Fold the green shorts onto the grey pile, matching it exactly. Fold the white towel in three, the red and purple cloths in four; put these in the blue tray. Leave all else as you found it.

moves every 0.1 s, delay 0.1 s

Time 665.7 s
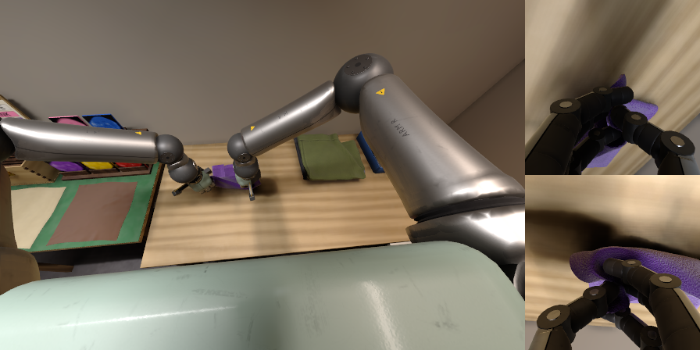C558 R485659343497594533403506475000t500498642i523501646m500516649r477489640e546548330 L441659338497595532443472577000t500507642i523509640m500490650r477504645e383549298 E495558

R506512478494501499500 L501512479494499500500
R505511478494501499500 L500511479494499501500
R505510478493501499500 L500511480494499500500
R505510478493501499500e500506500 L500511479494500500500
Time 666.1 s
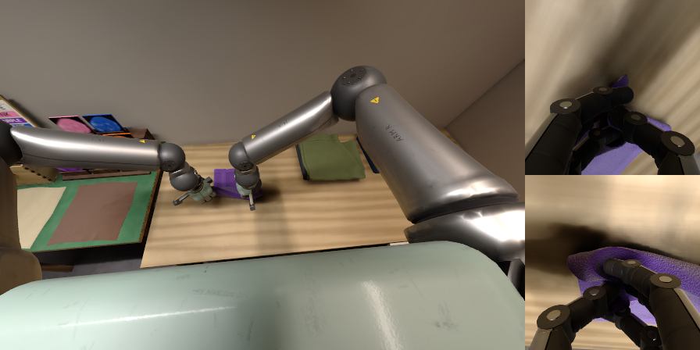C558 R486665334497597525403503476000t500498642i523501646m500516649r477489640e546552330 L442664329498597524443479579000t500507642i523509640m500490650r477504645e383552298 E495558

R505509479494501499500 L500510480494500500500
R504506487 L499507488
R504502494498500499500 Lt500481489
L499501499499499501500
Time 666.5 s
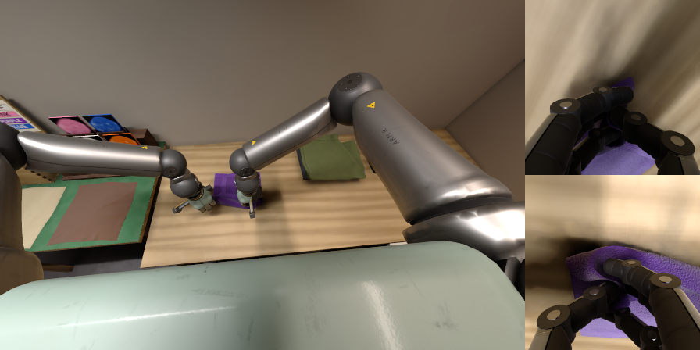C558 R487668327498598518403502478000t500498642i523501646m500516649r477489640e546554330 L442668323499598518443485581000t500507642i523509640m500490650r477504645e383554298 E495558

hold
hold
hold
L498501499t500482489m500524489
R504500498499500499500t500508494i500498497m500487494r500509503 Lt500491495i500491504m500514493r500499499
